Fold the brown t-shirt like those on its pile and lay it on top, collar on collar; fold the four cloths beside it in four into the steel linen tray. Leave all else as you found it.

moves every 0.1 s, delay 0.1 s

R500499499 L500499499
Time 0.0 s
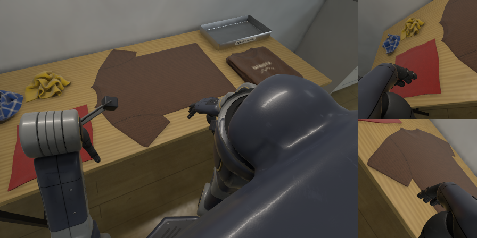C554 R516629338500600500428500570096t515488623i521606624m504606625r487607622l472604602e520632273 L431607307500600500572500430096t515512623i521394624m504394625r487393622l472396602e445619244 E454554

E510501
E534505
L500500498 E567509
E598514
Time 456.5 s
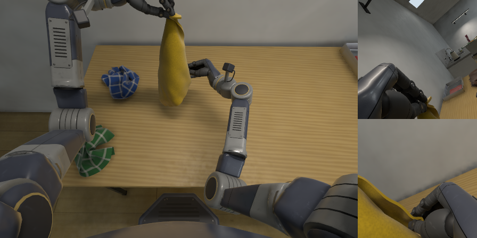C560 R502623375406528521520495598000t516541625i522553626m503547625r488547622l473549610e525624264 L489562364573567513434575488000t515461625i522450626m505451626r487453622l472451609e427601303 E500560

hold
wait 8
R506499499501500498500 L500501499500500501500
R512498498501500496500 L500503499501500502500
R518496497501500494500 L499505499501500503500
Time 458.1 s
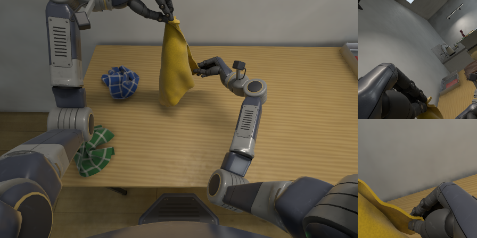C560 R516621373413543523520489597000t516542625i522553626m503547626r488547622l473549610e528625266 L488566364568572514429569491000t515461625i522450626m505451626r487453622l472451609e426600303 E500560

R528488494502502489500 L499508500502501505500e494496501
R528486493502501489500 L499508499501501505500e494497501
R527483492502501489500 L499508499501501505500
R526481491502501489500 L499507499502501505500
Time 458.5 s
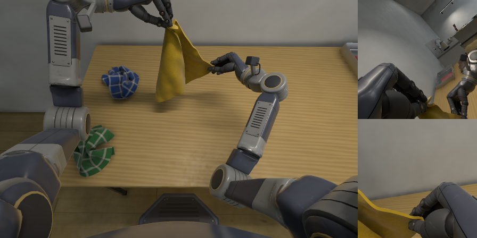C560 R528615371422556527520483596000t516542625i522553626m503547626r488547622l473549610e530624270 L487570364563576514424564493000t515461625i522450626m505451626r487453622l472451609e424599303 E500560

R525479492502501489500 L499507499502501505500
R522477492502501490500 L499507498501501505500
R519477492502501490500 L499506498501501505500
R516476492502501490500 L500505499502501505500
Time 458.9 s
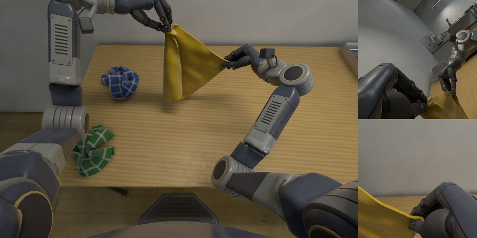C560 R538606368432567530519477595000t516542625i522553626m503547626r488547622l473549610e532622275 L486573364557581515419559495000t515460625i522450626m505451626r487453622l472451609e423598304 E500560

R514474492502501491500e499491518 L501505499502501504500
R512473492501501491500 L501505498501500504500
R511471493501501491500 L501505498501500504500
R510470493502501491500 L500504498501501504500
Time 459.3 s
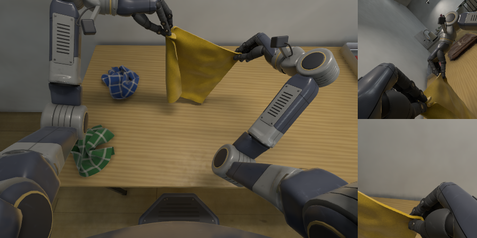C560 R544595365443575532517472595000t516542625i521553626m503547626r488547622l473549610e532618283 L486576364552584516416553497000t515460625i522450626m505451626r487453622l472451609e423598304 E500560

R509469493502501492500 L500504497501501504500
R507469494501501492500 L501504497501501504500
R504472494501501493500 L501503497501501504500
R502478495501501495500 L500502498501500503500
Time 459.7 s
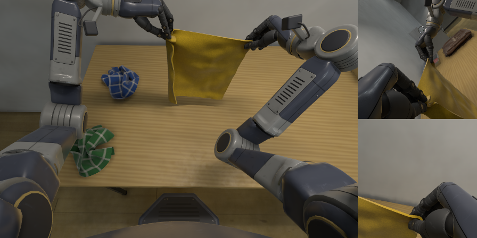C560 R548583363452581535515468594000t516542625i521553626m503547626r488547622l473549610e534612292 L486578364548586517413548499000t515460625i522450626m505451626r487453622l472451609e423597304 E500560

R501484496501500496500 L500501498
R501490497 L500500498501500501500
hold
hold
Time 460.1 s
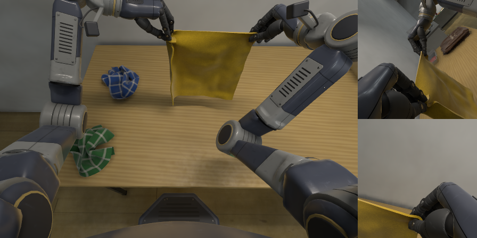C560 R548578362456582536514467593000t516542625i521553626m503547626r488547622l473549610e535609295 L486578363546587518412547500000t515460625i522450626m505451627r487453622l472451609e423597304 E500560

hold
hold
hold
hold
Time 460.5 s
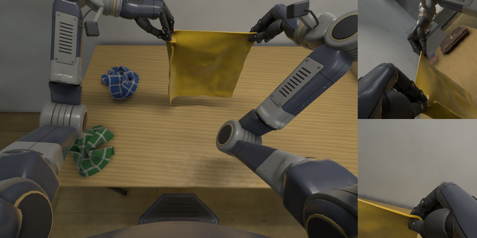C560 R548578362455582536514467593000t516542625i521553626m503547626r488547622l473549610e535609295 L486578363546587518412547500000t515460625i522450626m505451626r487453622l472451609e423597304 E500560

hold
hold
hold
hold
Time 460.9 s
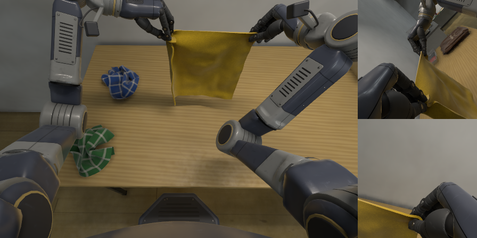C560 R548578362455582536514467593000t516542625i521553626m503547626r488547622l473549610e535609295 L486578363546587518412547500000t515460625i522450626m505451627r487453622l472451609e423597304 E500560

hold
hold
hold
hold
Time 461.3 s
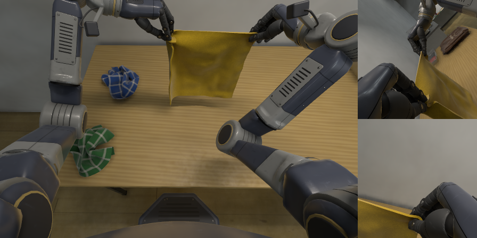C560 R548578362455582536514467593000t516542625i521553626m503547626r488547622l473549610e535609295 L486578363546587518412547500000t515460625i522450626m505451627r487453622l472451609e423597304 E500560

hold
hold
hold
hold
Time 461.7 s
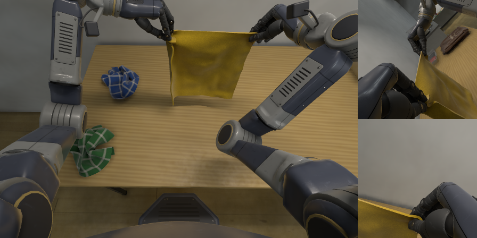C560 R548578362455582536514467593000t516542625i521553626m503547626r488547622l473549610e535609295 L486578363546587518412547500000t515460625i522450626m505451627r487453622l472451609e423597304 E500560

hold
hold
hold
hold
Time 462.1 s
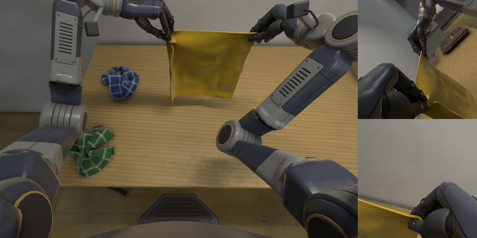C560 R548578362455582536514467593000t516542625i521553626m503547626r488547622l473549610e535609295 L486578363546587518412547500000t515460625i522450626m505451627r487453622l472451609e423597304 E500560

hold
hold
hold
hold
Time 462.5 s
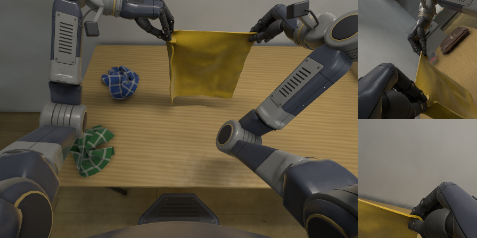C560 R548578362455582536514467593000t516542625i521553626m503547626r488547622l473549610e535609295 L486578363546587518412547500000t515460625i522450626m505451626r487453622l472451609e423597304 E500560

hold
hold
hold
hold
R501500497501499499500 L500500494
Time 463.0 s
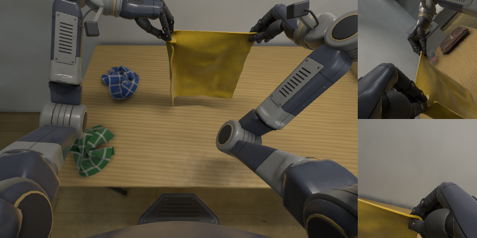C560 R548578362455582536514467593000t516542625i521553626m503547626r488547622l473549610e535609295 L486578363546587518412547500000t515460625i522450626m505451627r487453622l472451609e423597304 E500560

R502500495501496499500 L501500487
R504501492502494498500 L502501480499499500500
R505501489503492498500 L503501475
R505502488504491497500 L505502471
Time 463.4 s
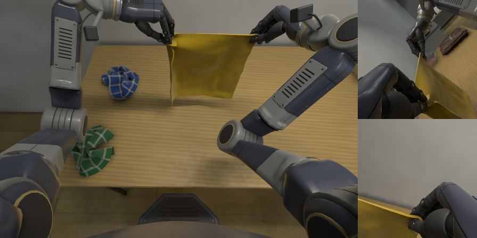C560 R549579360455582535507465593000t516542625i521553626m503547626r488547622l473549610e537610295 L487579357546587517412547498000t515460625i522450626m505451627r487453622l472451609e422601301 E500560

R505502488504490497500 L506503468499499501500
R506503487504489497500 L506504468
R505504487504489497500 L506503468
R504504488504489497500 L507504468499499501500
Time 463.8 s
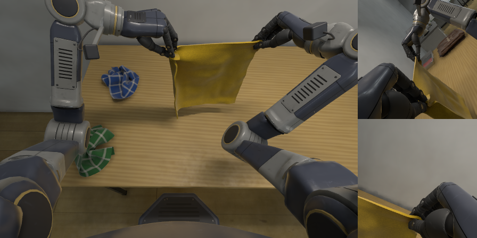C560 R551580355454582533491459591000t516542625i521553626m503547626r488547622l473549610e540611294 L490580345545587517412547497000t515460625i522450626m505451627r487453622l472451609e423608295 E500560

R503504489504489497500 L507504469
R503504489504489497500e514505495 L508504469
R502505489503489497500e518507492 L508505469499500500500
R502505489503489498500e517507492 L509505469
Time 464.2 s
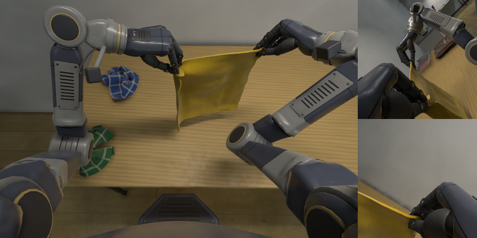C560 R552583350453583530475455586000t516543625i521553626m503547626r488547622l473549610e546613292 L493583331545588517411546496000t515460625i522450626m505451626r487453622l472451609e424614289 E500560

R501505489502490499500e515506493 L509505470499500501500
R501506490501490500500e515505493 L510506470
R501506491501489501500e515504493 L510506470500500501500
R501507491501489501500e514504493 L511506470500500501500
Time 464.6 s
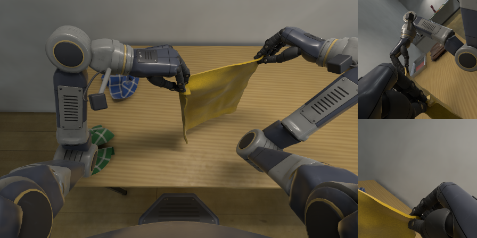C560 R552585346449583524461453579000t516543625i521553626m503547626r488547622l473549610e552616289 L497585319544588516411545495000t515460625i522450626m505451626r487453622l472451609e426618283 E500560

R500507490501489501500e512504494 L512507470
R500508491501489501500e513504493 L513508471500500501500
R500508492501489500500e515504491 L513508472500500502500
R500508492501490500500e515503490 L512508474
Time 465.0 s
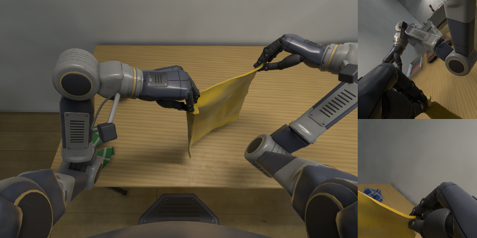C560 R553589342445582517449451571000t516543625i521553626m503547626r488547622l473549610e558617285 L502589306542589517410544494000t515460625i522450626m505451626r487453622l472451609e429622277 E500560

R500507493500492501500e512503491 L511507476
R500505494500493501500e509502494 L509505481
R499503496500495500500e507501496 L506504487
R499502498 L502502493
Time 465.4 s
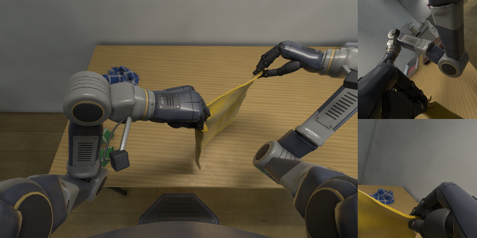C560 R553592340443581510441451564000t516543625i521553626m503547626r488547622l473549610e562618283 L507592297542589516410543494000t515460625i522450626m505451626r487453622l472451609e432625272 E500560

R499500499500499500500 L500500497
hold
hold
hold
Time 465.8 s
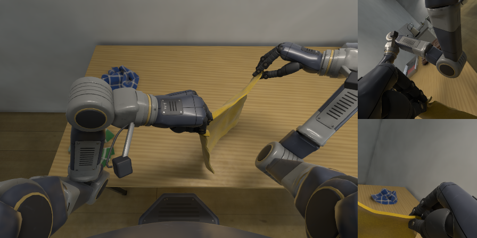C560 R552592339443582509440451563000t516543625i521553626m503547626r488547622l473549610e562618282 L507592296542589516410543494000t515460625i522450626m505451626r487453622l472451609e432625272 E500560

hold
hold
hold
hold
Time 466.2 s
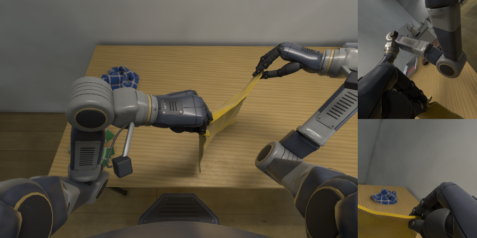C560 R552592339443582509440451564000t516543625i521553626m503547626r488547622l473549610e562618282 L507592296542589516410543495000t515460625i522450626m505451626r487453622l472451609e432625272 E500560

hold
hold
R499499498
hold
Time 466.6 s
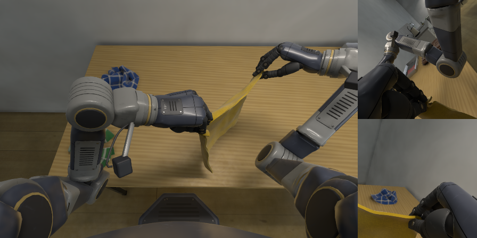C560 R552592339443582509440451564000t516543625i521553626m503547626r488547622l473549610e562618282 L507592296542589516410543495000t515460625i522450626m505451626r487453622l472451609e432625272 E500560

hold
hold
hold
hold
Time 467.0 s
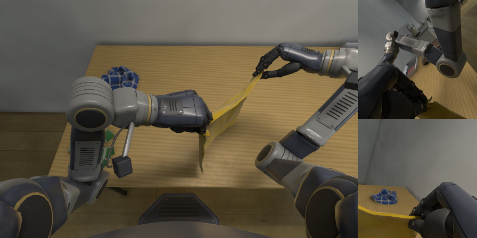C560 R552592339443582509440451564000t516543625i521553626m503547626r488547622l473549610e562618282 L507592296542589516410543495000t515460625i522450626m505451626r487453622l472451609e432625272 E500560

hold
hold
hold
hold
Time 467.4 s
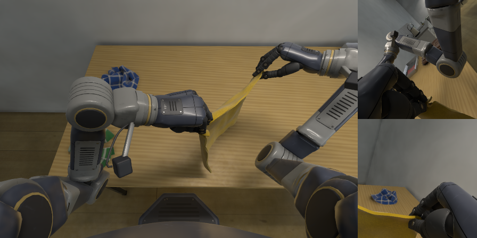C560 R552592339443582509440451564000t516543625i521553626m503547626r488547622l473549610e562618282 L507592296542589516410543495000t515460625i522450626m505451626r487453622l472451609e432625272 E500560

hold
hold
hold
hold
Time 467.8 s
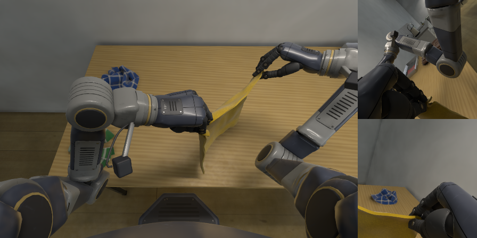C560 R552592339443582509440451564000t516543625i521553626m503547626r488547622l473549610e562618282 L507592296542589516410543495000t515460625i522450626m505451626r487453622l472451609e432625272 E500560

hold
hold
hold
hold
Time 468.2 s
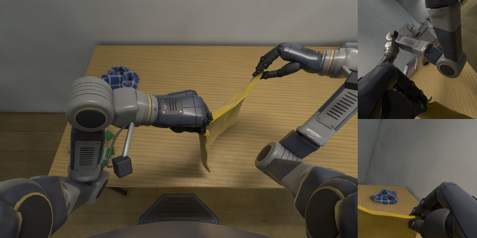C560 R552592339443582509440451564000t516543625i521553626m503547626r488547622l473549610e562618282 L507592296542589516410543495000t515460625i522450626m505451626r487453622l472451609e432625272 E500560

hold
hold
hold
R499505500 L499505499500500502500
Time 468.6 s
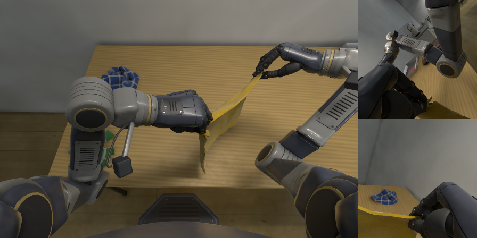C560 R552592339443582509440451564000t516543625i521553626m503547626r488547622l473549610e562618282 L507592296542589516410543495000t515460625i522450626m505451626r487453622l472451609e432625272 E500560

R498511501499500499500e502504493 L498511500500500503500
R496515503498500498500e505505490 L496515502500500503500
R495516506498500497500e506504490 L493517504500500504500
R489514512496500496500e508501494 L488515509500500504500
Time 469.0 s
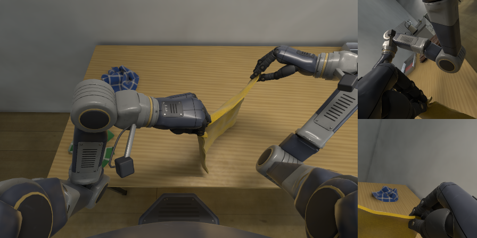C560 R551597341444583508439453564000t516543625i521553626m503547626r488547622l473549610e564620279 L506597297538591516408539495000t515460625i522450626m505451626r487453622l472451609e432627267 E500560

R483512517495500495500e509498499 L483513515500500503500
R481512519495500495500e505497504 L481513518500500503500
R480513519495500495500e499496507 L481514518500500503500
R481515517496500495500 L483515517500500504500
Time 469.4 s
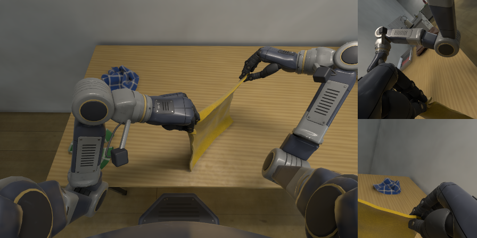C560 R545603348450587501436463567000t516543625i521553626m503547626r488547622l473549610e566619280 L499603304533593516406535495000t515460625i522450626m505451626r487453622l472451609e431627263 E500560

R483516516496501495500 L484516515500500504500
R484518515496501496500 L485518514500500504500
R485518515497500496500 L485519514500500504500
R485519515497500496500 L485519515500500504500
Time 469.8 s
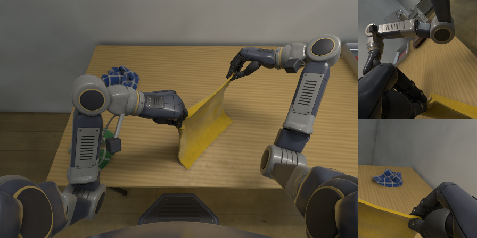C560 R538612355456590495434472570000t516543625i521553626m503547626r488547622l473549610e564618282 L492611311528595516405529495000t515460625i522450626m505451626r487453622l472451609e431628261 E500560

R485518515496500496500 L485519515500500504500
R484518515497500496500 L485519514500500504500
R484519514497500497500 L486519514500499504500
R485519514497501497500 L486519514500499504500
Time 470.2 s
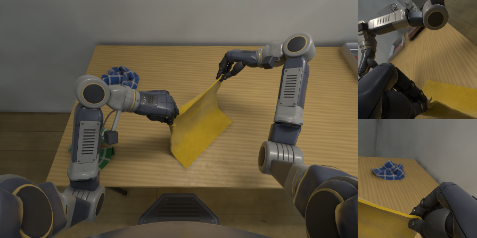C560 R532620362461592490433479571000t516543625i521553627m503547626r488547622l473549610e562617285 L486620318523596515403524494000t515460625i522450626m505451626r487453622l472451609e431628259 E500560

R485518515498501497500 L486519514500500504500
R485518515498500497500 L485518515500500504500
R485518515497500497500 L485518515500500504500
R484518515498500497500 L485518514500500503500
